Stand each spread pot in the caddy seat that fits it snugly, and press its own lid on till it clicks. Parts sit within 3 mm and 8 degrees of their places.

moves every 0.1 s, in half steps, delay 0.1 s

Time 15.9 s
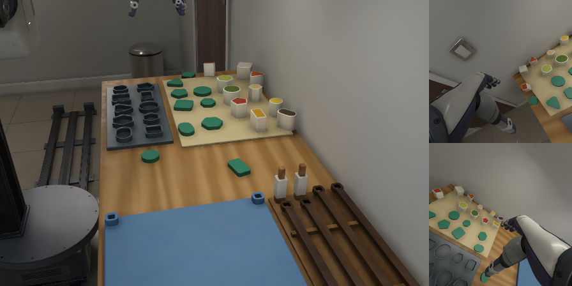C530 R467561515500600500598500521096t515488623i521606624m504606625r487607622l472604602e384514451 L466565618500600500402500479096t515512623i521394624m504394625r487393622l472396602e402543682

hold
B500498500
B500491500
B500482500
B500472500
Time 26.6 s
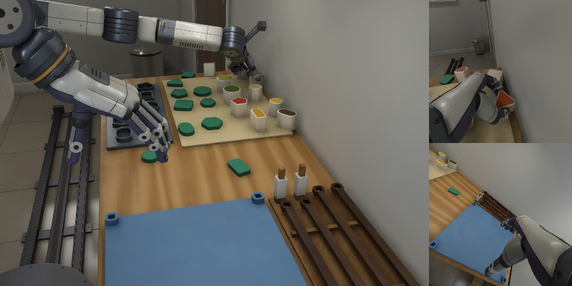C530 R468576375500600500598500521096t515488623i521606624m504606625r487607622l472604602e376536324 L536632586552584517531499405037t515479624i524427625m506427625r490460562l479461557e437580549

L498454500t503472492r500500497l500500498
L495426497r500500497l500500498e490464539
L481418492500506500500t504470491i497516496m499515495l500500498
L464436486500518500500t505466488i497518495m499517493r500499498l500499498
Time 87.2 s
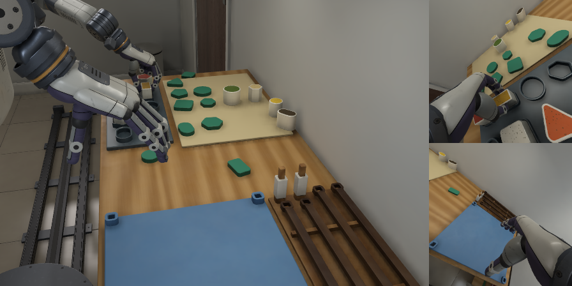C530 R468576375500600500598500521096t515488623i521606624m504606625r487607622l472604602e376536324 L449631559501600499402501480024t515471624i523433625m506432625r490457556l478459551e356564601

Lt502479493i500511497m499510496
Lt500499500i500501500m500501500
Lt500502500i500498500m500498500
Lt500504500i499496500m500496500
Lt500507500i500493500m500494500r500501502l500501502
Lt501507500i500494500m500494500r500504503l500501504
Lt501504500i501499500m500499500r500501505l500501503
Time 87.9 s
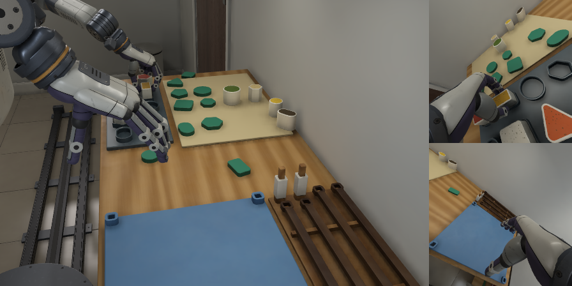C530 R468576375500600500598500521096t515488623i521606624m504606625r487607622l472604602e376536324 L449631559501600499402501480036t514478624i523427625m506427625r490458557l478459552e356564601

Lr500501503l501502503
L500492500t500499500r500499505l501502503
L500480500l501501503
L509464498r500499503
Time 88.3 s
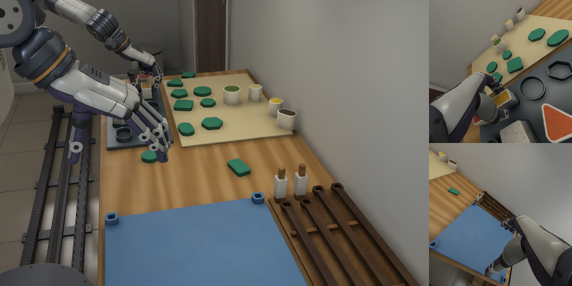C530 R468576375500600500598500521096t515488623i521606624m504606625r487607622l472604602e376536324 L449631559501600499402501480038t515480624i524427625m506427625r490459561l479461556e356564601

L526454493r500500502l500500502
L539458488500496500500t500508500i500492500m500492500
L543476489498490498500l500500501
L548490488495482495500r500501501e554508497
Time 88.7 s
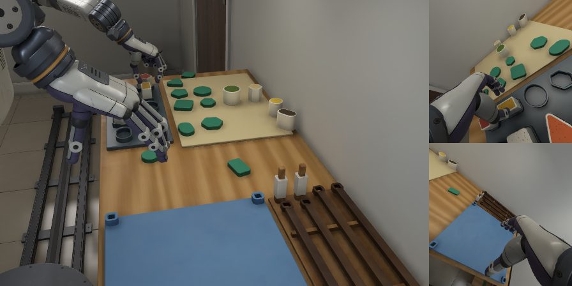C530 R468576375500600500598500521096t515488623i521606624m504606625r487607622l472604602e376536324 L453623558501600499402501479040t515481624i524425625m506426625r490459565l478462559e360564601

L559498484493472492500e569512494
L574498479491466492500e588516488
L587500474491462492500e602524481
L598500472492460490500e610522472
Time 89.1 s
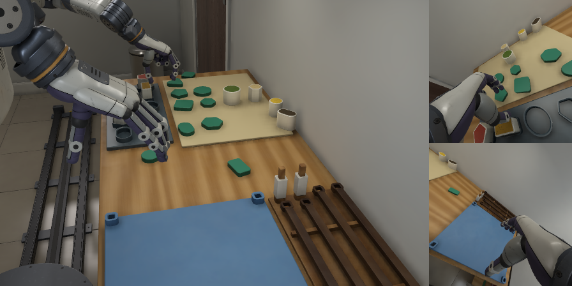C530 R468576375500600500598500521096t515488623i521606624m504606625r487607622l472604602e376536324 L467621554506600494409504460053t515487624i524419625m506419625r490460566l478461559e378568599

L607498470492460490500
L609500470492460490500
L607500470492462490500
L607502468492460488500
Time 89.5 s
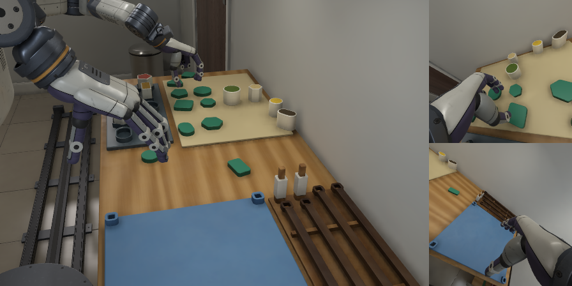C530 R468576375500600500598500521096t515488623i521606624m504606625r487607622l472604602e376536324 L485621549514599492421506439053t515487624i524419625m506419625r490460566l478461559e395571593

L609500468490460488500
L607502468492460490500e594514424
L607500468492462490500e592508415
L607500468492462490500e587508406
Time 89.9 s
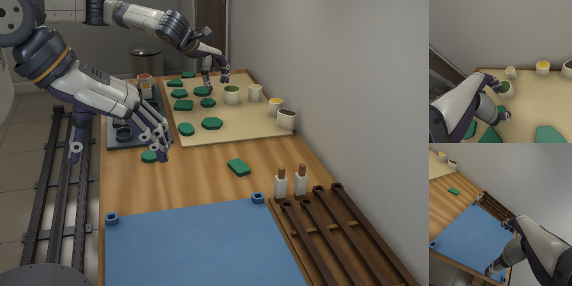C530 R468576375500600500598500521096t515488623i521606624m504606625r487607622l472604602e376536324 L510622542524597490444506417053t515487624i524419625m506419625r490460566l478461559e420576575

L607504470492460490500e581506397
L605506469492460490500e578500386
L605508469492462488500
L594508473494468489500
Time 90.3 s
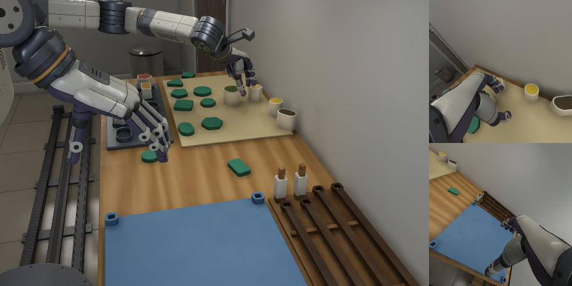C530 R468576375500600500598500521096t515488623i521606624m504606625r487607622l472604602e376536324 L532622536532594492468503405053t515487624i524419625m506419625r490460566l478461559e436577552

L574508479495474493500
L554506485495480493500
L533504491497488495500
L517502497501494496500
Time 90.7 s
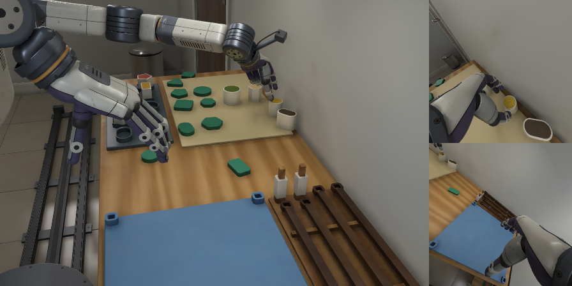C530 R468576375500600500598500521096t515488623i521606624m504606625r487607622l472604602e376536324 L545624532537593494484500401053t515487624i524419625m506419625r490460566l478461559e443575535

L508500502500498498500
hold
hold
hold
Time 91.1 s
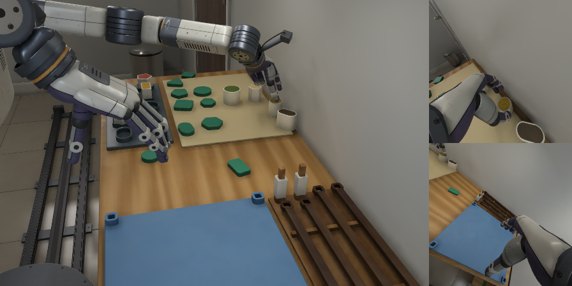C530 R468576375500600500598500521096t515488623i521606624m504606625r487607622l472604602e376536324 L547624532539592495487500401053t515487624i524419625m506419625r490460566l478461559e444575530

hold
L500510500
L498520500
L498532498
L498534498t500495500i500505500m500505500
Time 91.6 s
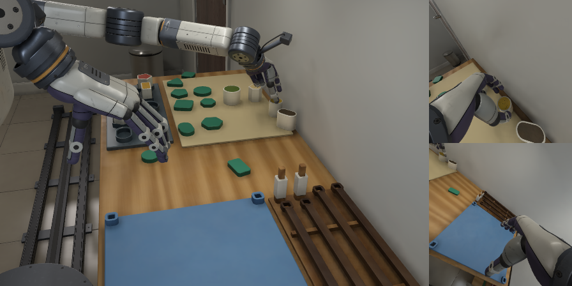C530 R468576375500600500598500521096t515488623i521606624m504606625r487607622l472604602e376536324 L547626532539592495487500401053t515487624i524419625m506419625r490460566l478461559e444576529

L498528498t500490500i500504500m500504500
L500518498t500496500i500504500
Lt501489498i499505499m500505499r500500499l501499499
Lt500502500i500501500m500501500r500500501l501500500
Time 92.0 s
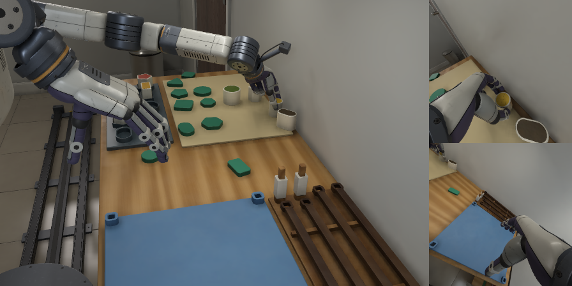C530 R468576375500600500598500521096t515488623i521606624m504606625r487607622l472604602e376536324 L547631532539592495487500401042t515480624i524423625m506423625r490460566l478461559e444578527

L500500502
Lt499506501m500498501r500500501l500500501
Lt500503500
Lt500501500
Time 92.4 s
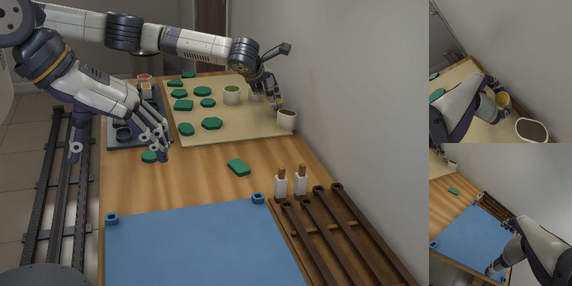C530 R468576375500600500598500521096t515488623i521606624m504606625r487607622l472604602e376536324 L547632532539592495487500401043t515482624i524424625m506424625r490460567l479461560e444578527

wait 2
Lt500495500i500505500m500505500
hold
Lt500495500i500505500m500505500
Lt500499500i500505500m500505500
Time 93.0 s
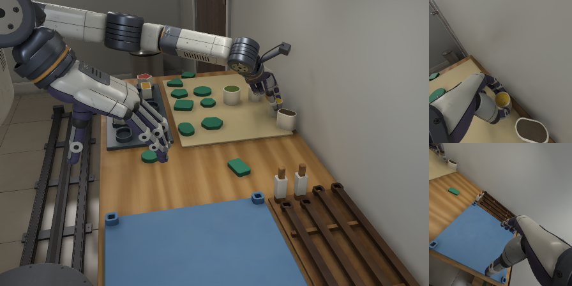C530 R468576375500600500598500521096t515488623i521606624m504606625r487607622l472604602e376536324 L547632532539592495487500401036t515479624i524429625m506428626r490460567l479461560e444578527

Lt500493499i500503500m500504499r500500499
Lt502476494i499510497m500511496r500500497l500500498
Lt504461486i498517495m499516493
Lt505459483i497519494m499519492r500500497l501500497
L500492500t505459483i497521494m499521492r500500497
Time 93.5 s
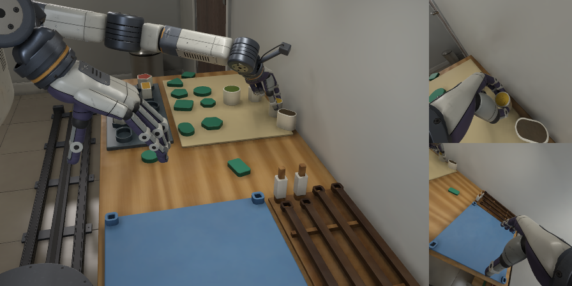C530 R468576375500600500598500521096t515488623i521606624m504606625r487607622l472604602e376536324 L547632532539592495487500401032t515477624i524430625m506430625r490460564l479461558e444578527

L500480500i497522493r500500497l501499497
L493460503r500500497
L478438506t504460483m500521491r500500497l500500498
L460432516500504500500r500500497l500500498e482480596
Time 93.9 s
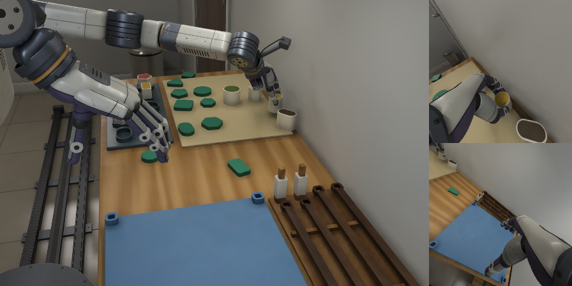C530 R468576375500600500598500521096t515488623i521606624m504606625r487607622l472604602e376536324 L545625532539592495487500401032t515476624i524430625m505430625r490460560l479460555e443576533

L440442524500512500500e468484620
L424460531500518502500r500499498l500499498
L409476534500524502500
L398486539500528502500
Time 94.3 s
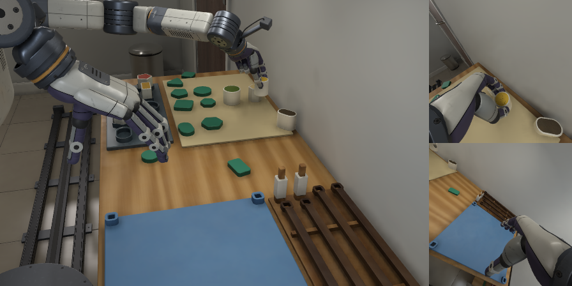C530 R468576375500600500598500521096t515488623i521606624m504606625r487607622l472604602e376536324 L534616536538592492478501402032t515476624i524430625m506430625r491460558l479460552e437574551

L391494540500528500500r499499499l500499499
L391498542500526500500e405502609
L391502540498526502500e401496598
L391502540498526502500r500498499e395492588
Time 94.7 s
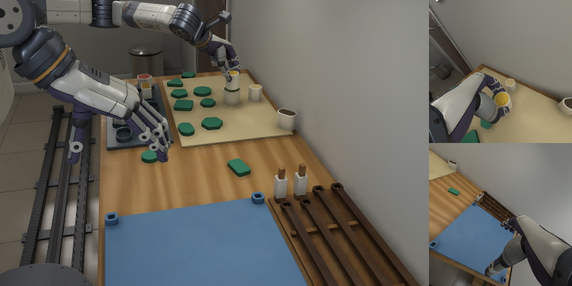C530 R468576375500600500598500521096t515488623i521606624m504606625r487607622l472604602e376536324 L510614545536592485459501409032t515476624i524430625m506430625r490459557l478458551e415576579

L391502540500526502500e389494579
L391500540500526502500e383488571
L391502540500526502500e378480562
L393500541500524502500
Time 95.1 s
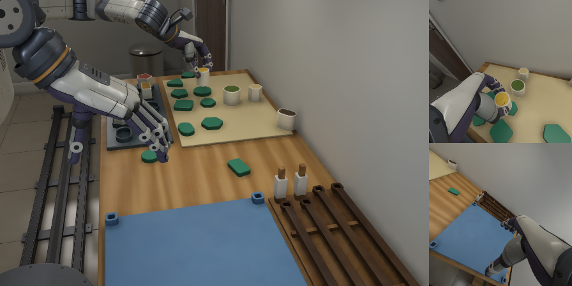C530 R468576375500600500598500521096t515488623i521606624m504606625r487607622l472604602e376536324 L488614553533592479444501417032t515476624i524430625m506430625r490457556l478458551e392573594

L393500541500524502500
L393500541498526500500
L391500540498526500500
L391500540500526500500
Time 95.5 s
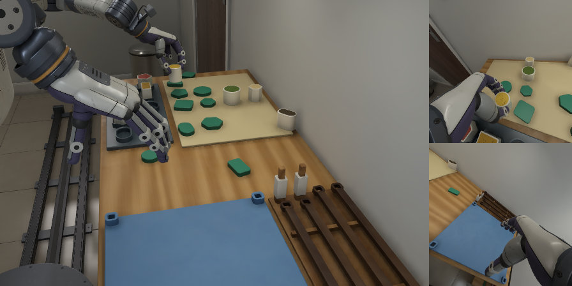C530 R468576375500600500598500521096t515488623i521606624m504606625r487607622l472604602e376536324 L469615559529592474432501427032t515476624i524430625m506430625r490457556l478458551e372569600

L393500541500524502500
L393500541500526502500
L393504541498528502500e364442467
L394510539500528500500
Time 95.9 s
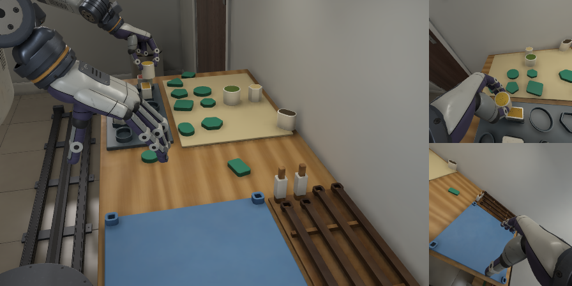C530 R468576375500600500598500521096t515488623i521606624m504606625r487607622l472604602e376536324 L448615567523592469420500440032t515476624i524430625m506430625r490457556l478458551e344558599

L400518538500526500500
L411530534500522500500
L439538526
L464542515
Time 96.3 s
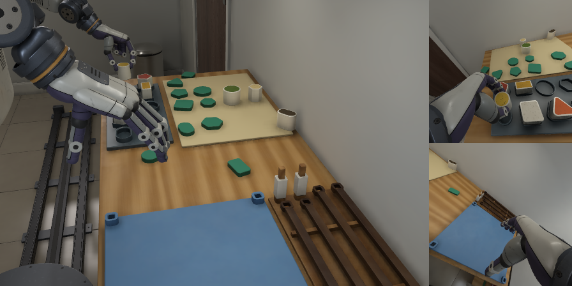C530 R468576375500600500598500521096t515488623i521606624m504606625r487607622l472604602e376536324 L427620574518592466411500454032t515476624i524430625m506430625r490457556l478458551e321545589

L487534505500502500500
L496522501
L500510500
hold
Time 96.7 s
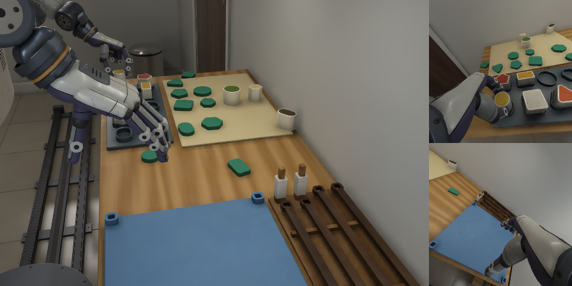C530 R468576375500600500598500521096t515488623i521606624m504606625r487607622l472604602e376536324 L425625575518592465411500455032t515476624i524430625m506430625r490457556l478458551e321545589

L500500500
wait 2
L500502498
L499504496500500502500
L499508496
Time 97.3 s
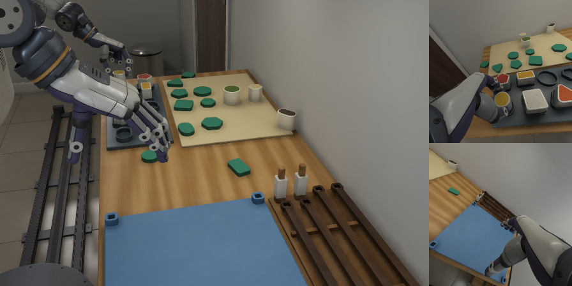C530 R468576375500600500598500521096t515488623i521606624m504606625r487607622l472604602e376536324 L425625575518592466411500455032t515476624i524430625m506430625r490457556l478458551e321545589

L498512498
L500516500
L500518500
L500518500
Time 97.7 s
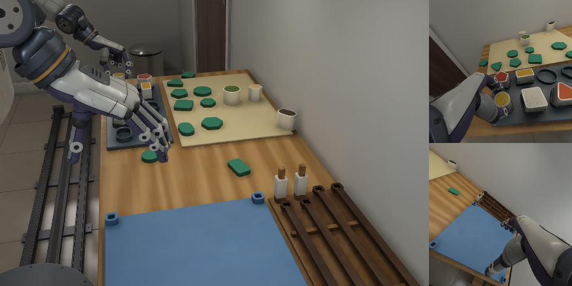C530 R468576375500600500598500521096t515488623i521606624m504606625r487607622l472604602e376536324 L425628574517592465411500455032t515476624i524430625m506430625r490457556l478458551e322546590

L500518500
hold
hold
hold
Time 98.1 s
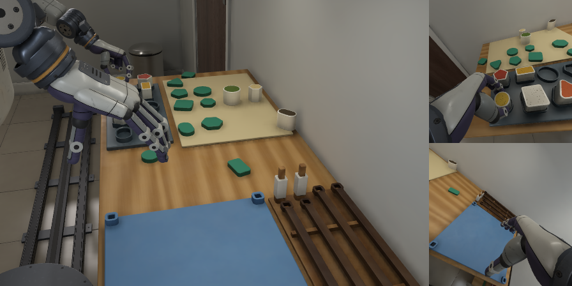C530 R468576375500600500598500521096t515488623i521606624m504606625r487607622l472604602e376536324 L425631574517592465411500455032t514476624i524430625m506430625r490457556l478458551e323547591

hold
L500504500t502478494i499511497m500511497
Lt500499500i500500501m500501500
Lt500502500i500498500m500498500
Lt500504500i500496500m500496500
Lt500508499i499492499m500492499r500501502l500501501
